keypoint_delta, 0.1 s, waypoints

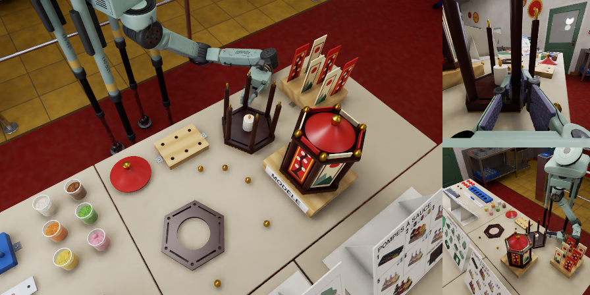R 110 835 768, -43 -1 -90, -90 0 43, 17. Base. Camera 902, 1 84 55, 100 -2 0

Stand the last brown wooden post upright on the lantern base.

R500500500522502489478501510
